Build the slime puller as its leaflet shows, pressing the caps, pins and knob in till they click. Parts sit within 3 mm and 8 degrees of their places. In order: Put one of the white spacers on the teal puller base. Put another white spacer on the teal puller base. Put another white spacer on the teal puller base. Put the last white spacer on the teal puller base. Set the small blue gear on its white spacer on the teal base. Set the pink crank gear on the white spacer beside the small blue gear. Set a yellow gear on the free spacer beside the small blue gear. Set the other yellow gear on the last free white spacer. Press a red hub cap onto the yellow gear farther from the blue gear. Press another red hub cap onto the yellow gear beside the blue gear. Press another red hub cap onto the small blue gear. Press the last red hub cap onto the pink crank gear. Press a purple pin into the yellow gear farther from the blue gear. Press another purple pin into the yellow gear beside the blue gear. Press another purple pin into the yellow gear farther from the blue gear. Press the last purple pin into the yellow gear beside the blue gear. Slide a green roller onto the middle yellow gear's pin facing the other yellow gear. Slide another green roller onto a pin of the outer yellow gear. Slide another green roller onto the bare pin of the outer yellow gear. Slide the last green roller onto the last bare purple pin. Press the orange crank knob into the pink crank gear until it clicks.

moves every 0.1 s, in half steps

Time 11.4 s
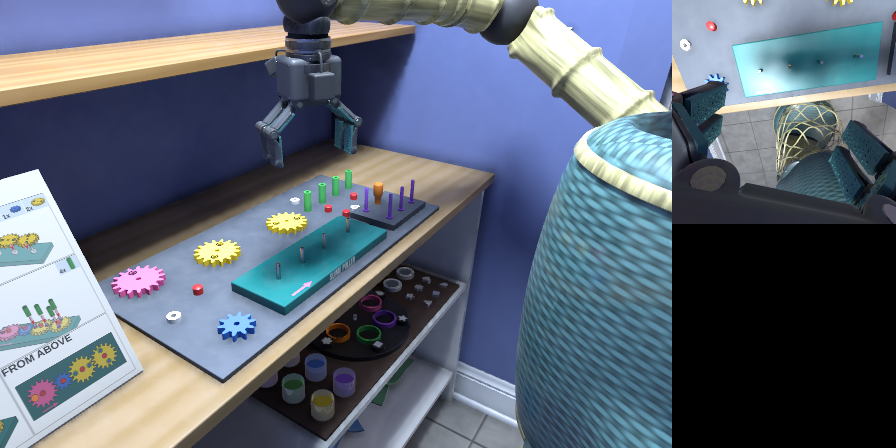C527 R491564433500600500586500550112e582518509

hold
B498500495
B493500483
B487500468
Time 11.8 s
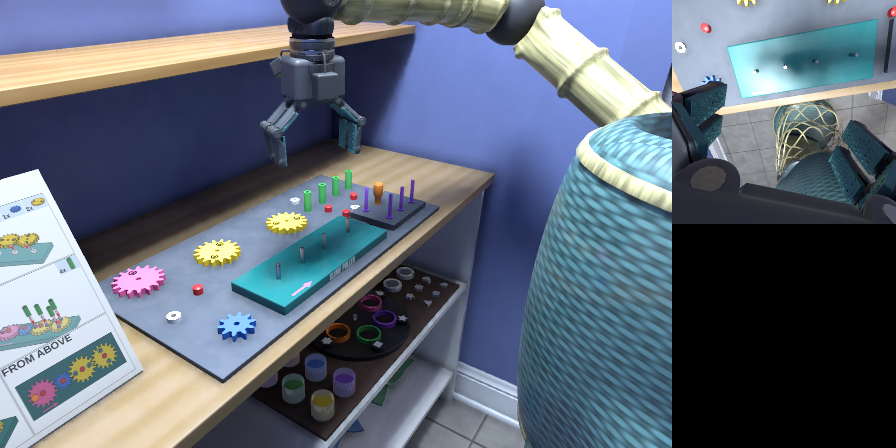C527 R493565435500600500588500547112e585518509

B481501454
R503498502 B476501442
B473502435
B471502432
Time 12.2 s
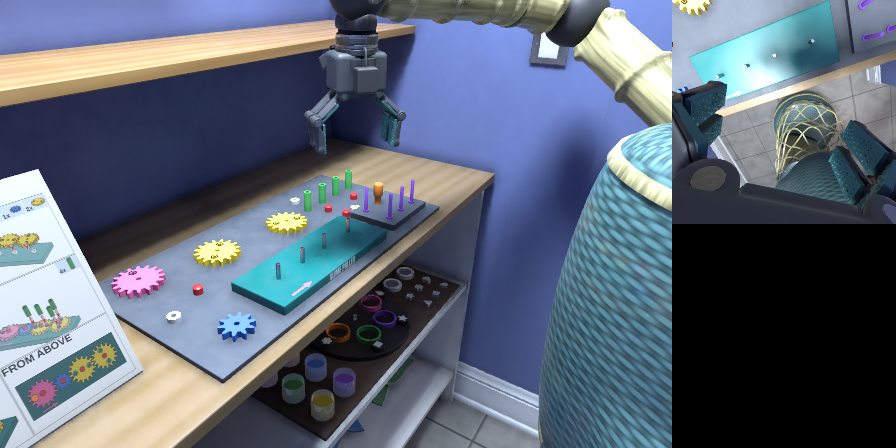C527 R508564445500600500594500533112e612518503

B472502435
B474501440
B478501450
B483501461
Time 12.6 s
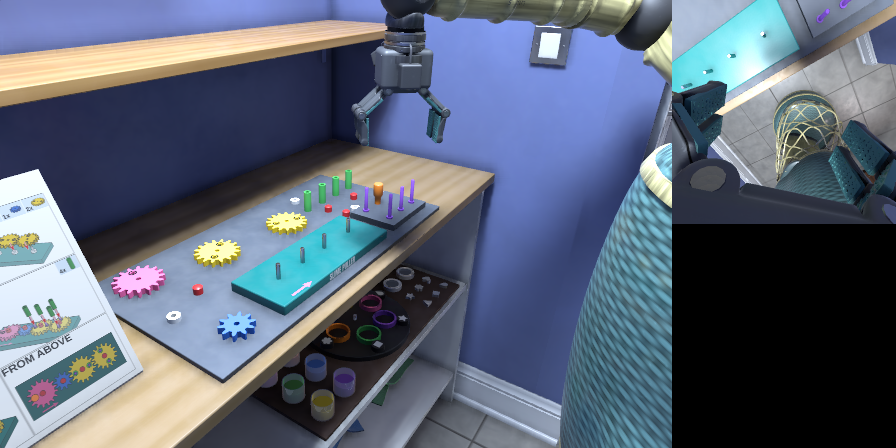C527 R527564453500600500599500515112e640518491

R498500499 B490500476
B495500492
R494502501 B491500500
B480500501
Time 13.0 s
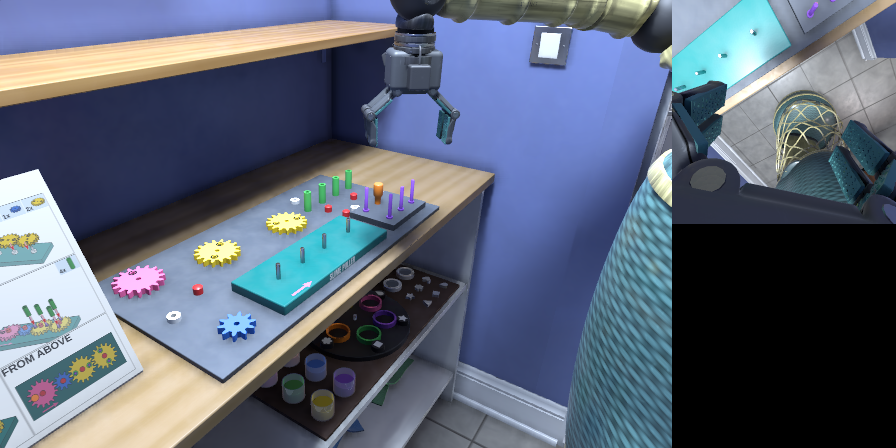C527 R531565452500600500599500511112e646518486

B469500500
B458500500
B449500500
B443500500
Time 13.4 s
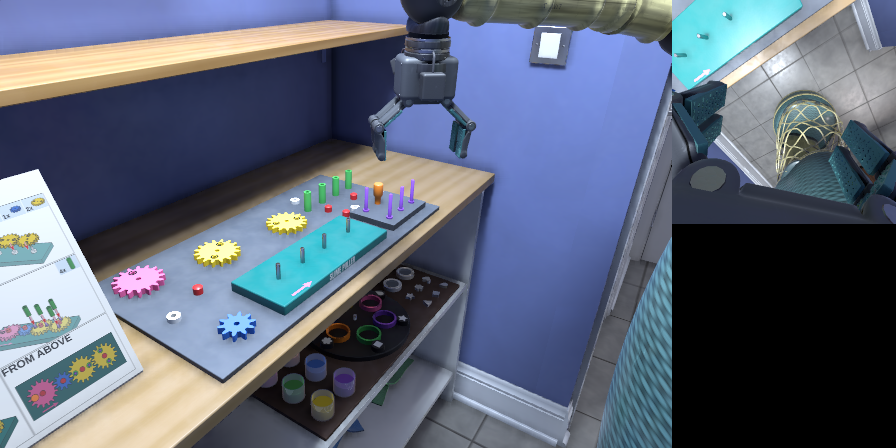C527 R533565432500600500599500511112e647518468

B438500500
B436500500
B438500499
B442500499
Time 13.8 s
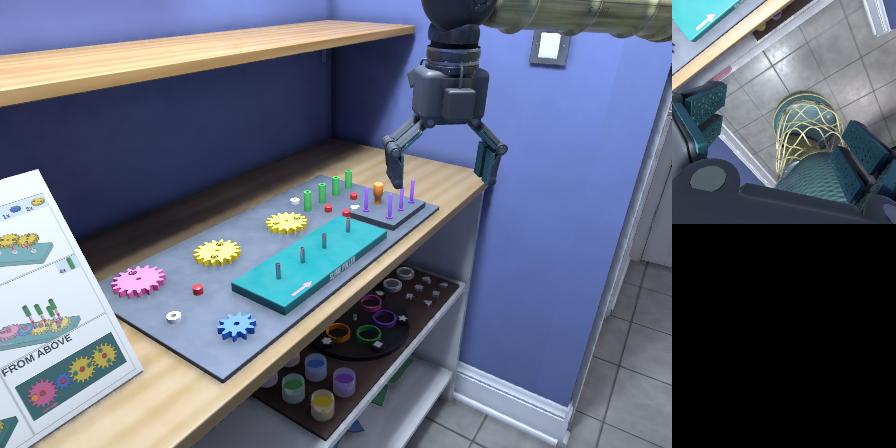C527 R537564405500600500599500511112e651518441

B449500500
B457500500
B468500500
B480500500
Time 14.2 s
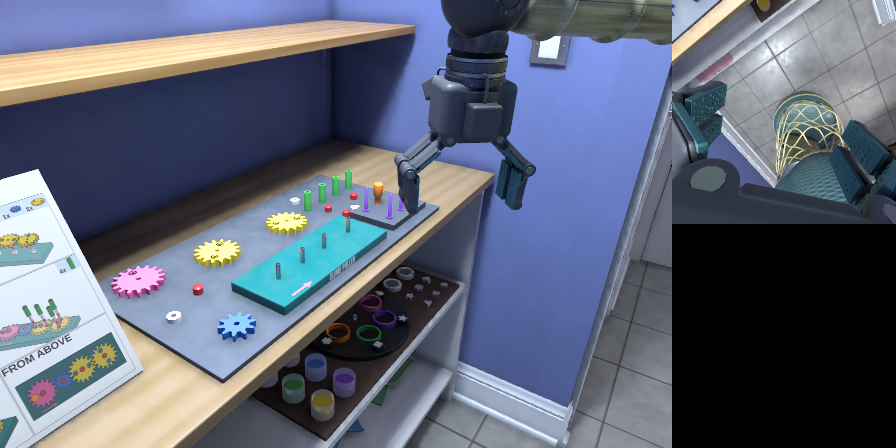C527 R538564389500600501599500511112e653518422

B492500501
B501500506
B505500517
B507500529
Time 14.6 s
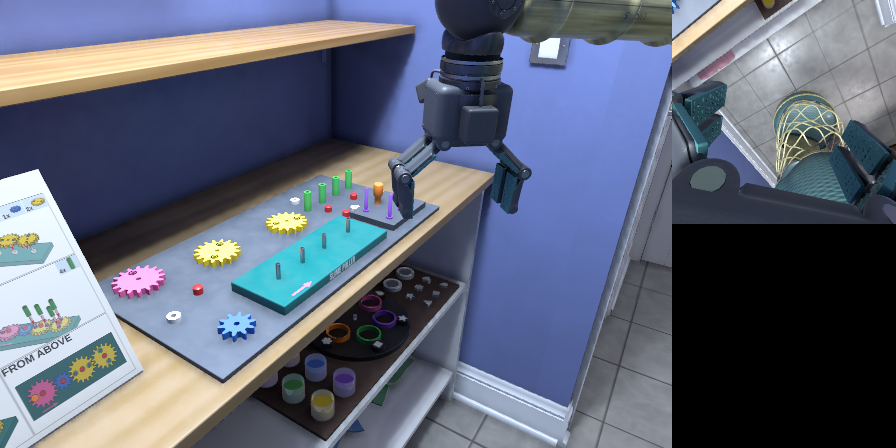C527 R535564385500600500599500514112e650518421

R498500496 B509501540
B511501549
R498502499 B514501557
R498500499 B515501565
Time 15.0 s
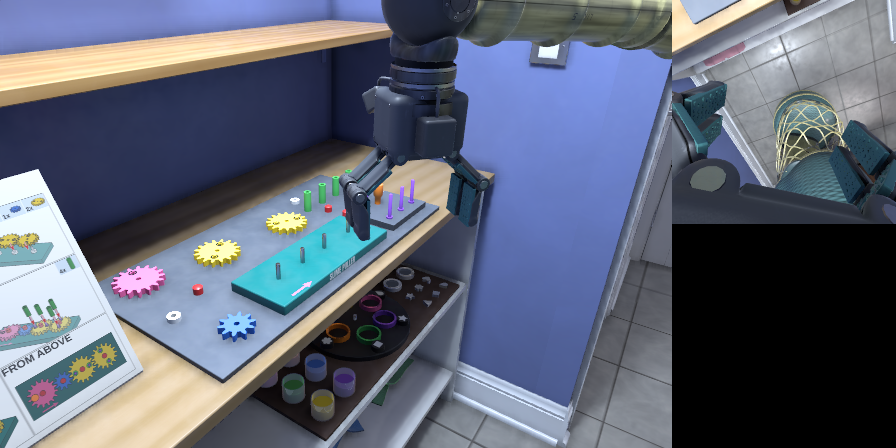C527 R522564375500600500596500528112e629518428

B516501571
B517501574
R498500499 B517501576
B517501577
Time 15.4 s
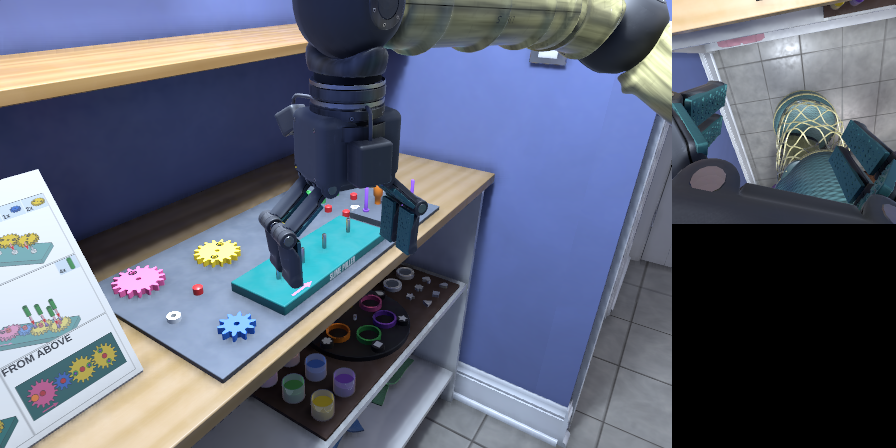C527 R501564353500600500586500551112e596518431

B517501576
B516501572
B515501568
B514501561
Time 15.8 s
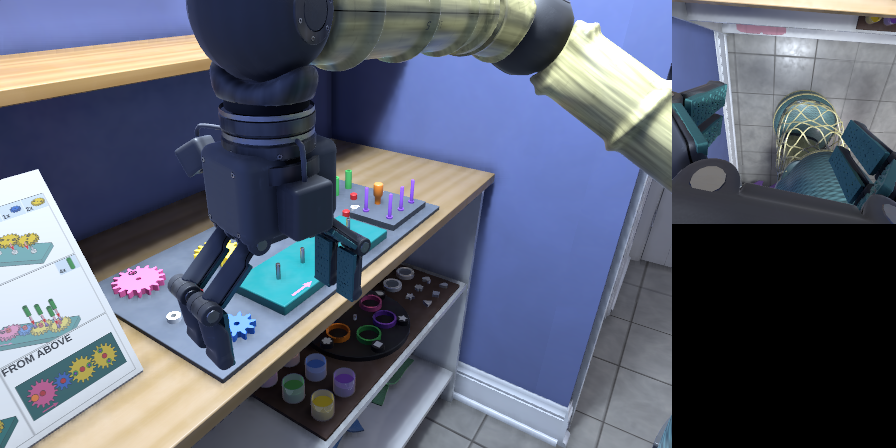C527 R490564333500600500574500567112e563518427

B512501553
R502500501 B510501543
B508501533
B505501522
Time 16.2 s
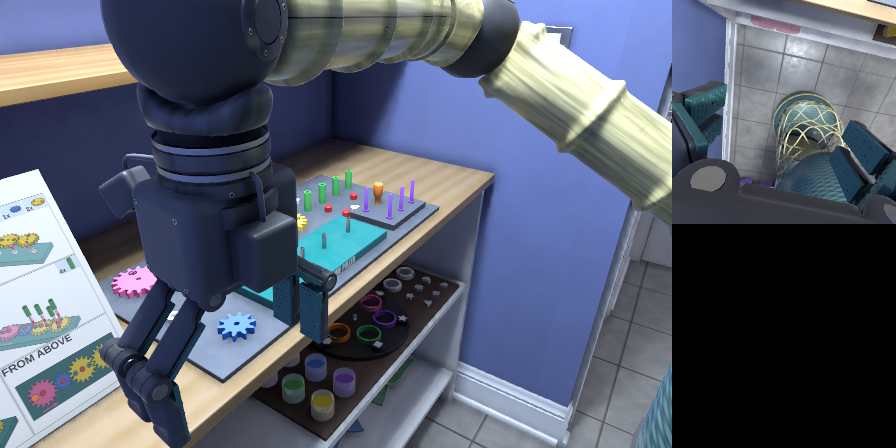C527 R484565318500600500565500576112e544518421

R502498501 B502500511
R503498502
hold
hold
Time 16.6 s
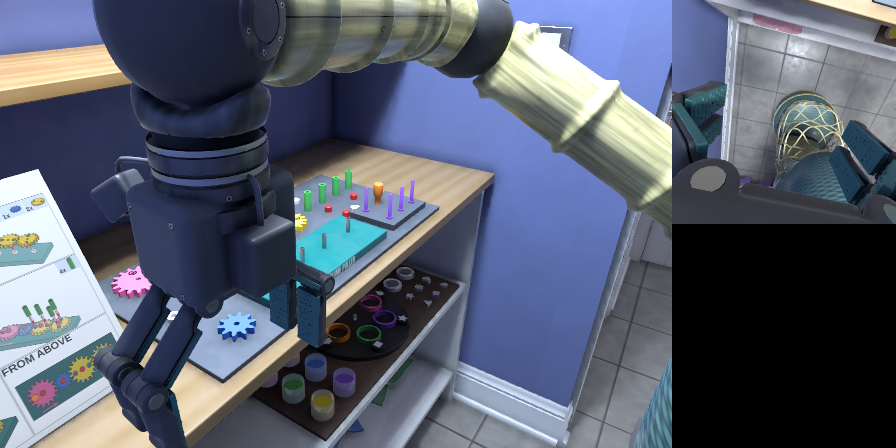C527 R484564316500600500563500578112e542518420

R498500499
hold
R500500500
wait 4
R500502500e499496502
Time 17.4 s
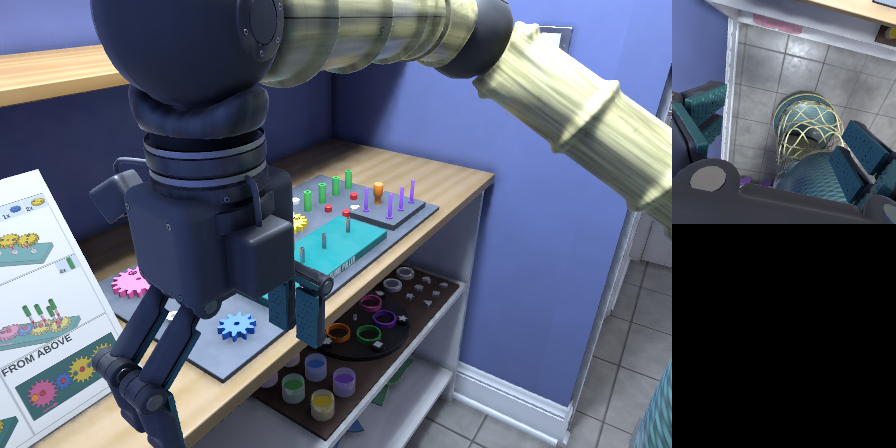C527 R483564316500600500563500578112e542518420

Re496490502
Re495486504
Re494484505
Re494482505
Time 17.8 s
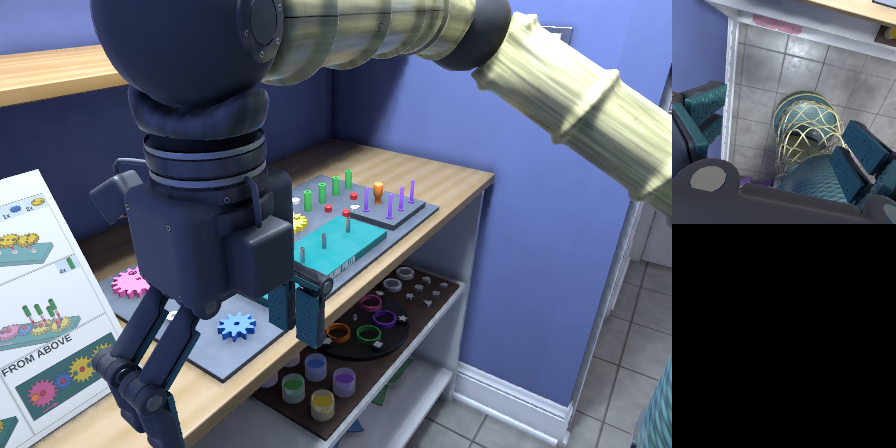C527 R483565316500600500563500578112e541515421

Re494480505
Re494478505
R500500500e494478505
Re492480504
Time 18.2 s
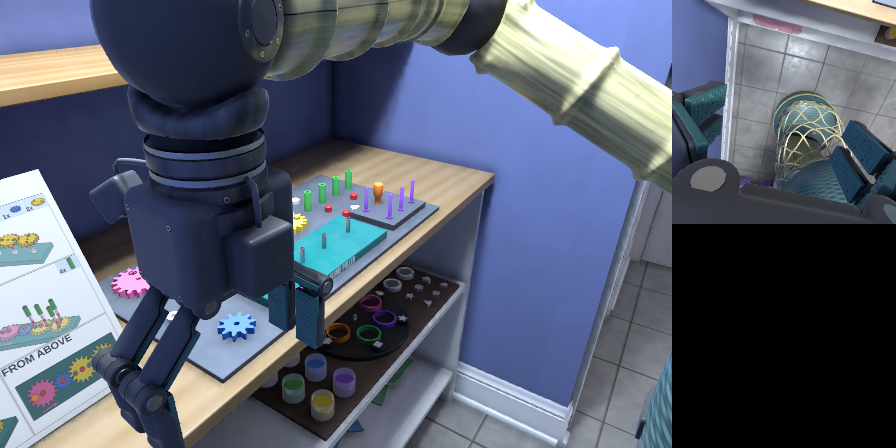C527 R483565316500600500563500578112e539510422

Re492480504
R500498500e494480505
Re495482504
Re496488502
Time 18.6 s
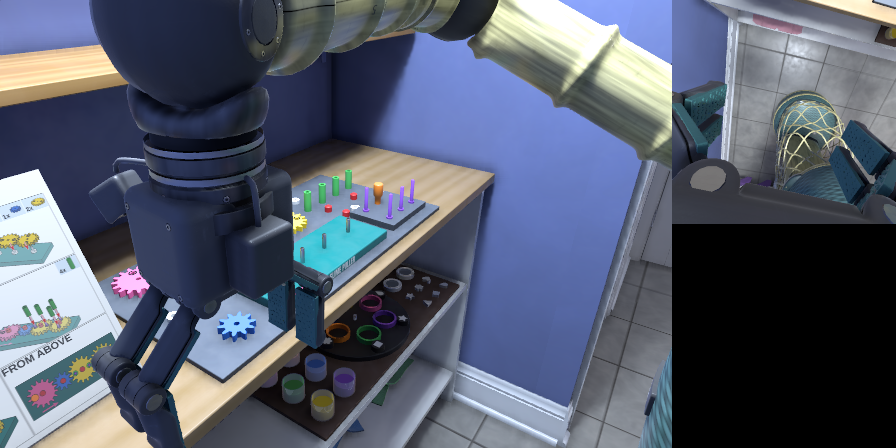C527 R483564316500600500563500578112e538506423

hold
hold
hold
hold
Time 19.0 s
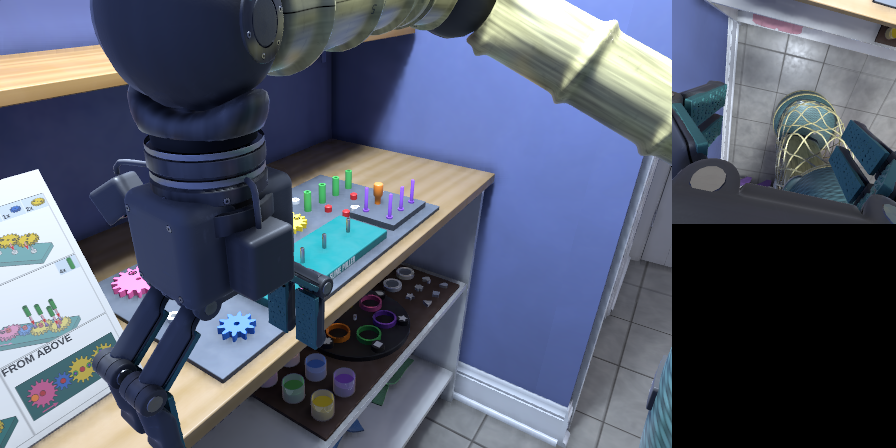C527 R483565316500600500563500578112e538505423

R500498500
hold
R499498502500500500460
R491500516500502500460
R482500536500504500460
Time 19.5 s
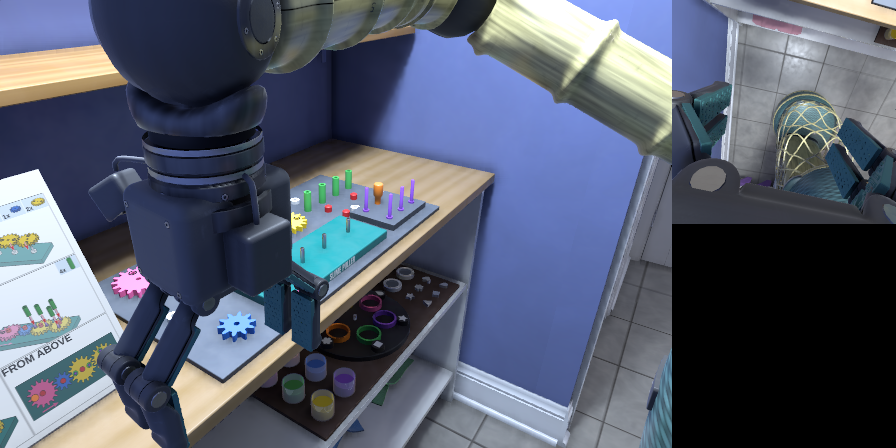C527 R483564318500600500563500577096e538506424

R471500560500508500460
R461500578500510500465
R456502589500514500500
R453504594500516500500
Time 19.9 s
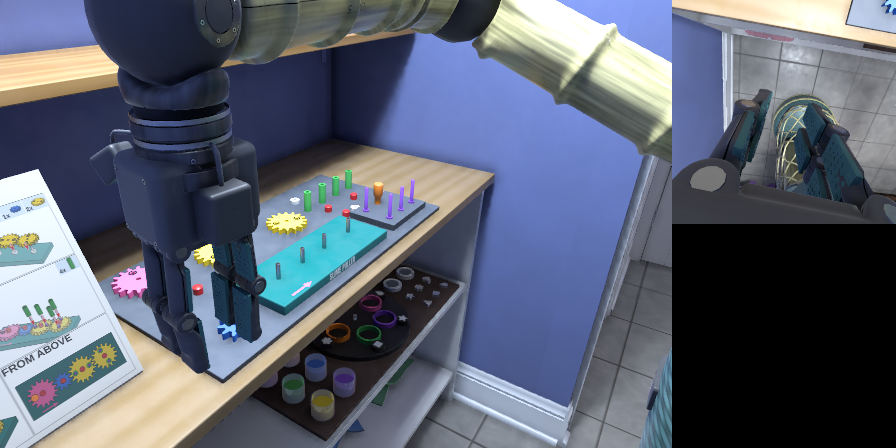C527 R476565331500600500568500573037e542508432

R454506592500518500500
R454508592502518501500
R454510592502520501500
R455512590502520501500
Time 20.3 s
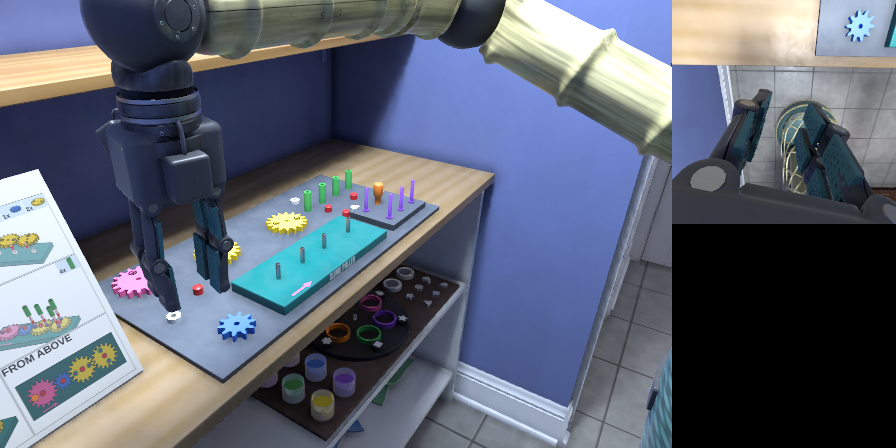C527 R464567354500600500579500562037e547511441

R454518592502522501500
R453520589502522501500
R454524588500522500500
R457528587500522500500
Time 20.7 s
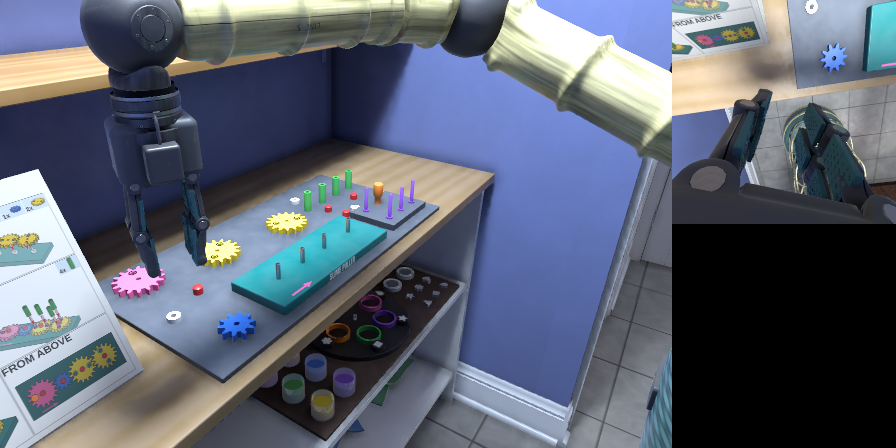C527 R454572374501600500588500548037e549515446

R457536587502520501500
R458544583502520501500
R458552578502520501500
R462560573501518503500
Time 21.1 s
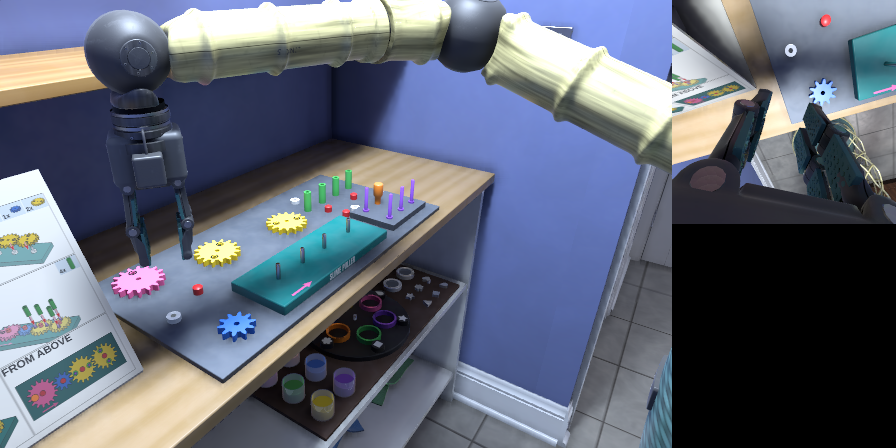C527 R446580390501600500594499535037e550521449

R469572563501518503500
R474580552502516501500
R480584537502514501500
R487578523502512501500
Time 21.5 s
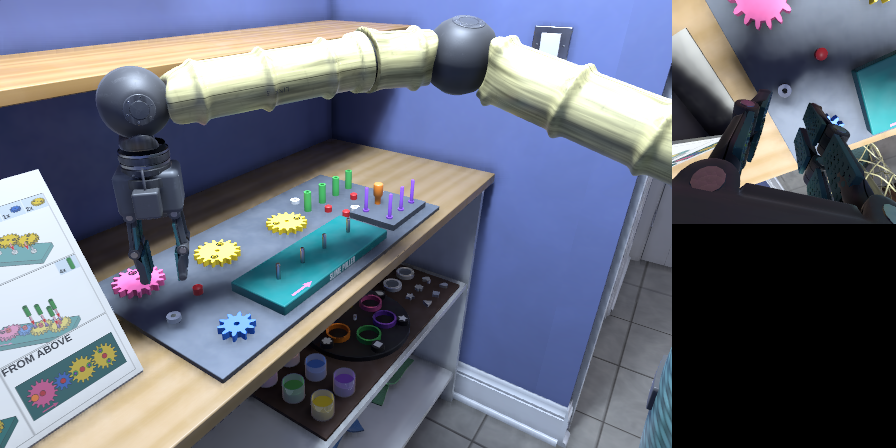C527 R439596404501600500597499522037e548531451

R495562511
R497544505500504500500
R497524501
R500508500
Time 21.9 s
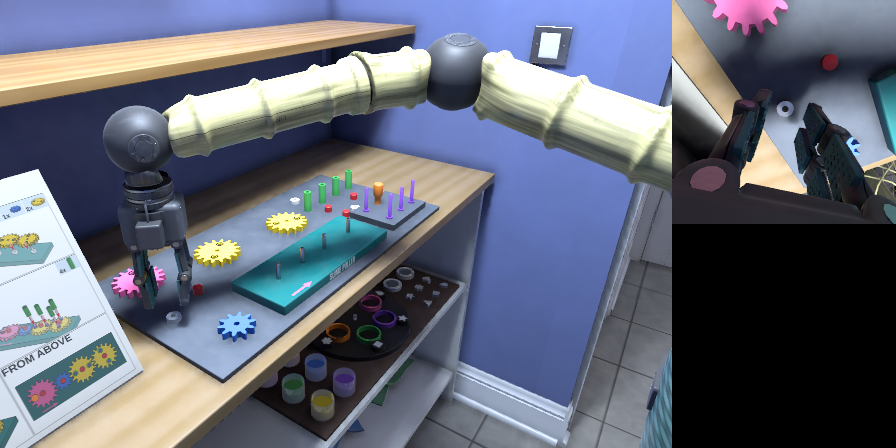C527 R438609406501600500598499517037e547536452

hold
hold
R501526498
R503550499
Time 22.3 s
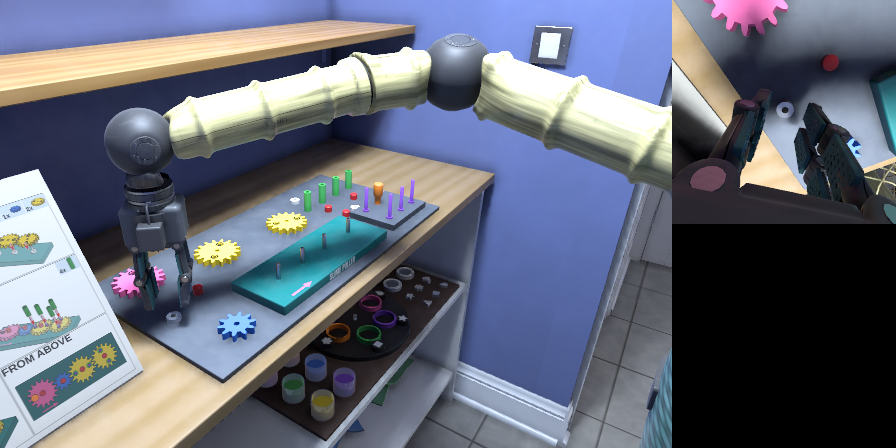C527 R438610406500600500598499517037e547537452

R503546499
R503526499
R501510498501500503500
hold
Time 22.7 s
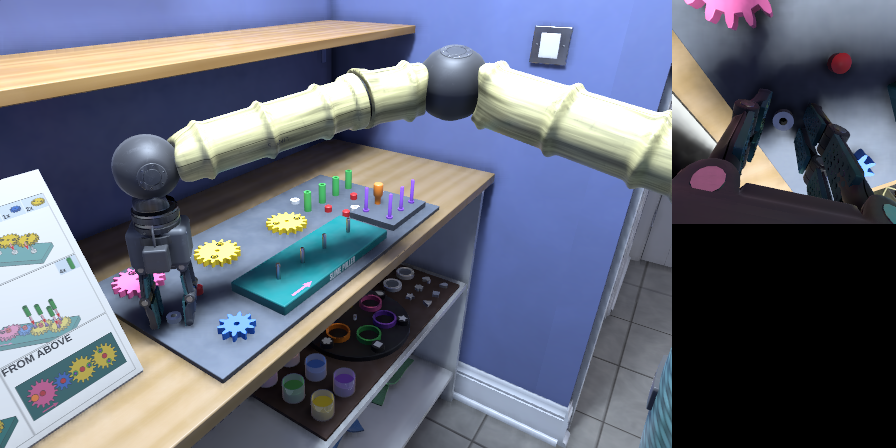C527 R438618406500600500598500517037e547540453

R500500500500500500500
hold
R499498497500500500463
hold
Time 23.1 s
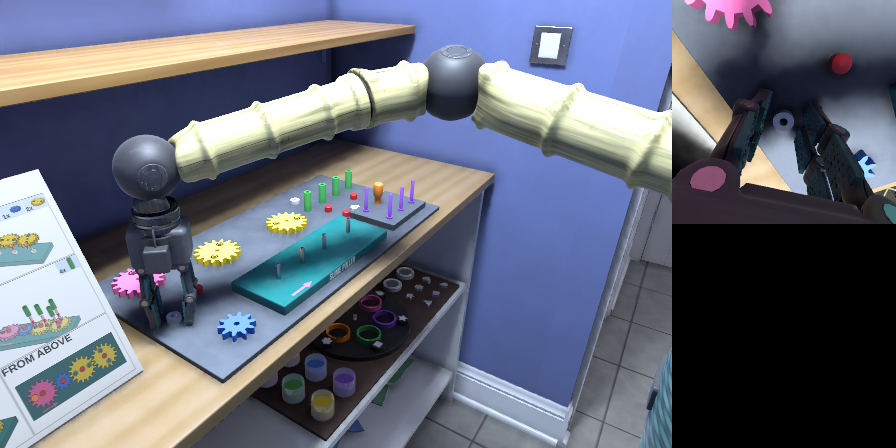C527 R438618406500600500599500517037e547540453

R500500500
hold
R500498500
R500488500
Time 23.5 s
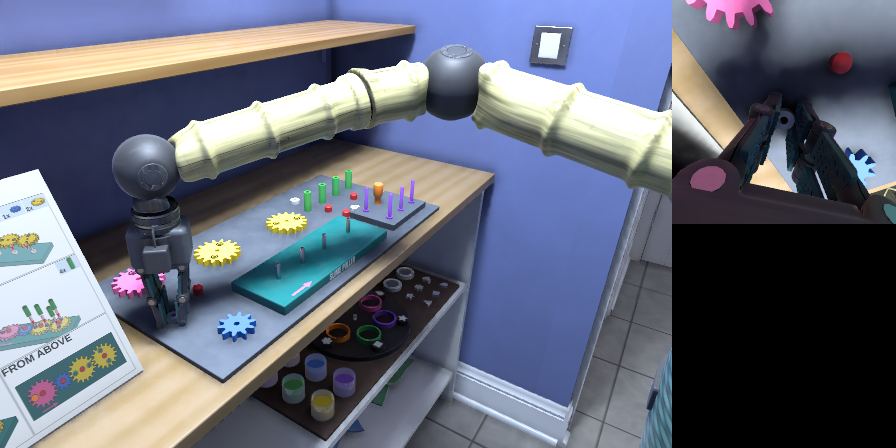C527 R438618406500600500599500517017e547540453

R502474501
R513452506
R529436515
R556440531
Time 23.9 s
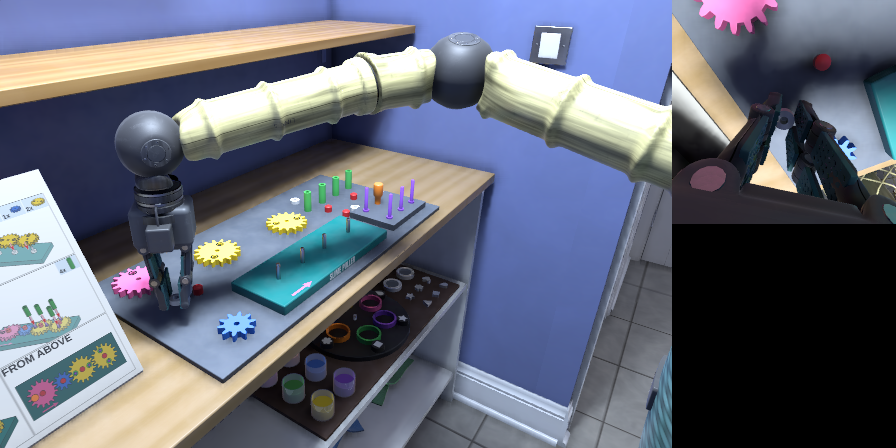C527 R441609408500600501599500517017e551535455

R579458544e576476559
R590478552e582490564
R592492553
R587500550
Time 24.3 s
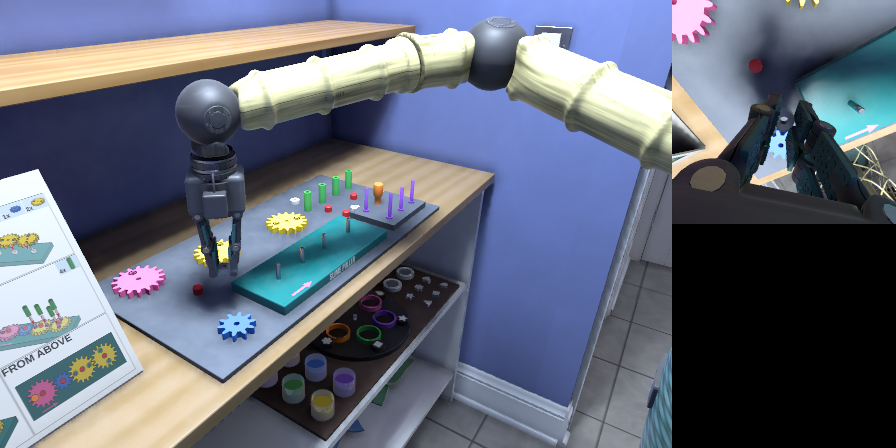C527 R460603419499600500598501517017e568531468

R582504547
R568506539
R550508530
R532508517499500497500
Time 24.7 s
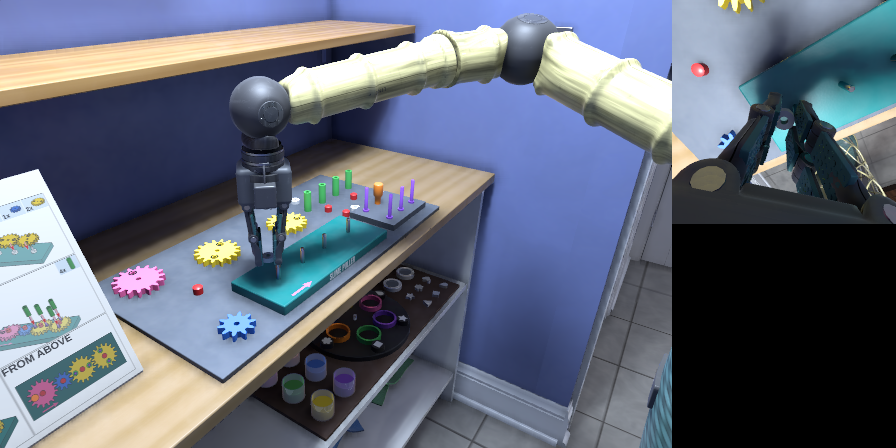C527 R473603427499600500598501517017e583530477

R516508509
R507506505
hold
hold
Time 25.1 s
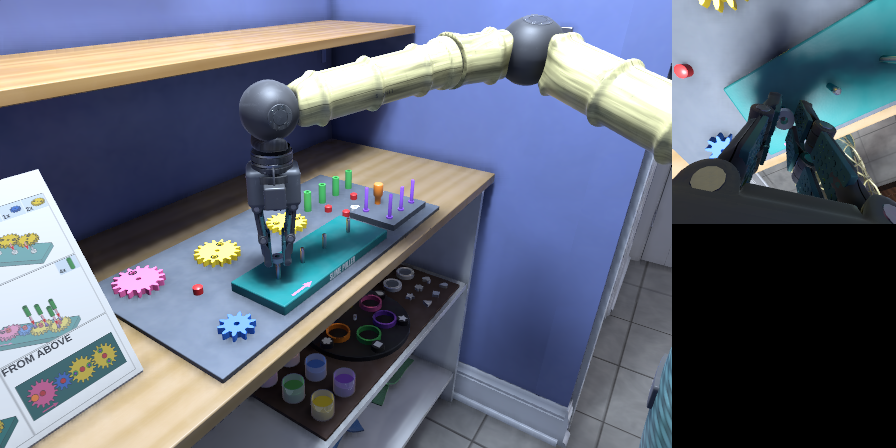C527 R477605429500600500598500517017e585531478

R499498497
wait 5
R499498497
R499498494
R501500496
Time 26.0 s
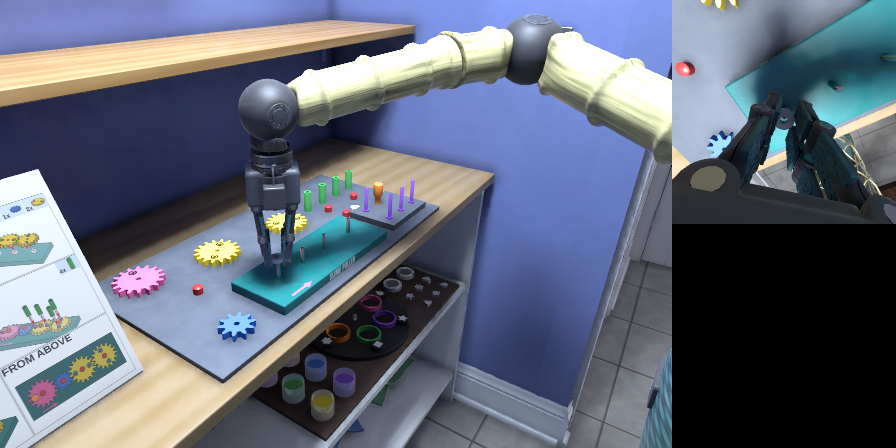C527 R477604428500600500598500517017e585531478

R501504498
R500506500
R500508500
R499510497
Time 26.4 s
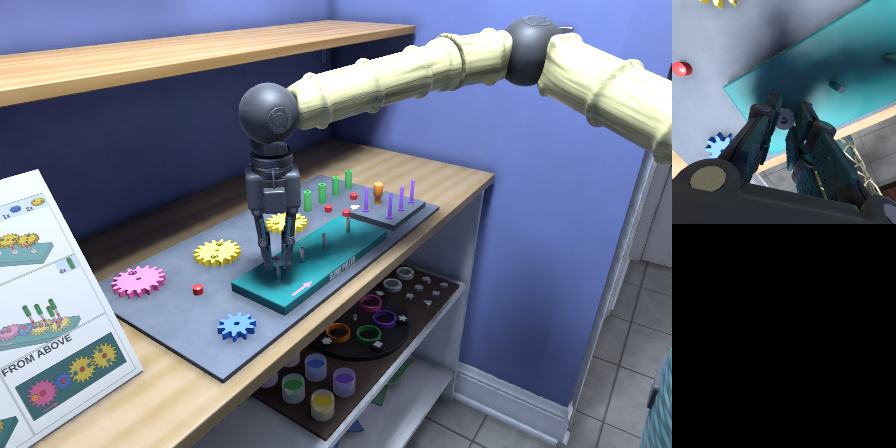C527 R477606428500600500598500517017e584531478

R499510497
R500510500
R500510500
R500510500
